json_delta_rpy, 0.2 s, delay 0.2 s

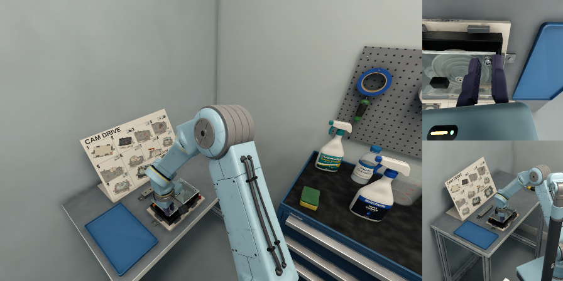R 516 129 72, 0 0 -100, -67 74 0, 17. Base. Camera 23 151 682, 79 -31 -53, -37 -93 0

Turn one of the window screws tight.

{"arm": {"position": {"x": -0.2, "y": -3.4, "z": 0.0}, "rotation": {"roll": -0.1, "pitch": 0.0, "yaw": 24.0}}}
